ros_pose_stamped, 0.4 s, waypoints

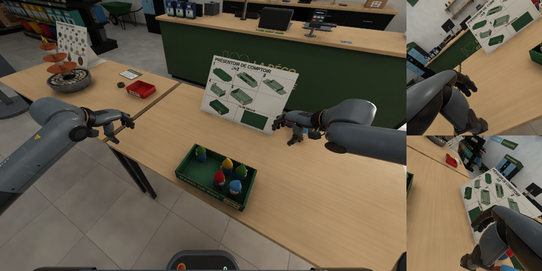R 527 -307 908, 9 4 -100, 92 38 10, 62, tips 17 7 124, 27 85 125, 6 86 125, -16 86 121. L 531 310 912, 10 -4 -99, -92 37 -10, 62, tips 17 -7 124, 27 -86 125, 6 -86 124, -16 -87 121. Base. Head 0 48. Camera 129 0 1344, 67 0 -74, 0 -100 0
right_pose: {position: {x: 0.5272, y: -0.3072, z: 0.9084}, orientation: {x: 0.555, y: 0.830, z: 0.042, w: 0.026}}
right_gripper: {position: 0.0624}
right_thumb: {thumb_x: 0.0170, thumb_y: 0.0070, thumb_z: 0.1236}
right_index: {index_x: 0.0271, index_y: 0.0855, index_z: 0.1250}
right_middle: {middle_x: 0.0056, middle_y: 0.0863, middle_z: 0.1248}
right_ring: {ring_x: -0.0161, ring_y: 0.0859, ring_z: 0.1208}
left_pose: {position: {x: 0.5312, y: 0.3097, z: 0.9124}, orientation: {x: -0.558, y: 0.828, z: -0.042, w: 0.030}}
left_gripper: {position: 0.0620}
left_thumb: {thumb_x: 0.0168, thumb_y: -0.0074, thumb_z: 0.1239}
left_index: {index_x: 0.0271, index_y: -0.0855, index_z: 0.1246}
left_middle: {middle_x: 0.0056, middle_y: -0.0863, middle_z: 0.1244}
left_ring: {ring_x: -0.0161, ring_y: -0.0865, ring_z: 0.1215}
base: {forward: 0.0000, left: 0.0000, turn_left: 0.000}
head: {pan: 0.002, tilt: 0.839}

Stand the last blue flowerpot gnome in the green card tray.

right_pose: {position: {x: 0.5730, y: -0.3787, z: 0.9035}, orientation: {x: 0.701, y: 0.711, z: 0.036, w: 0.033}}
right_gripper: {position: 0.0623}
right_thumb: {thumb_x: 0.0168, thumb_y: 0.0068, thumb_z: 0.1236}
right_index: {index_x: 0.0270, index_y: 0.0856, index_z: 0.1250}
right_middle: {middle_x: 0.0056, middle_y: 0.0865, middle_z: 0.1248}
right_ring: {ring_x: -0.0165, ring_y: 0.0861, ring_z: 0.1208}
left_pose: {position: {x: 0.5310, y: 0.3095, z: 0.9127}, orientation: {x: -0.558, y: 0.828, z: -0.042, w: 0.031}}
left_thumb: {thumb_x: 0.0168, thumb_y: -0.0075, thumb_z: 0.1239}
left_index: {index_x: 0.0269, index_y: -0.0857, index_z: 0.1246}
left_middle: {middle_x: 0.0056, middle_y: -0.0862, middle_z: 0.1241}
left_ring: {ring_x: -0.0164, ring_y: -0.0867, ring_z: 0.1215}
base: {forward: -0.0001, left: 0.0000, turn_left: 0.001}
